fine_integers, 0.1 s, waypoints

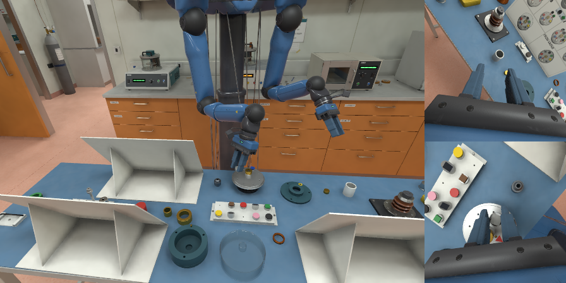R 468 -105 106, 20 -32 -92, -85 -52 -1, 23. L 448 314 204, 68 19 -70, 48 -84 24, 40. Base. Camera 1147 -290 647, -85 11 -51, 15 99 -3
46773,-10518,10622,25372,-14266,5084,2328,44834,31405,20378,27393,8659,11952,4004,0,0,0

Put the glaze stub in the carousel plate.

44860,-8832,10620,25129,-14649,4943,14,44819,31392,20379,27457,8605,11857,4004,3,7,2
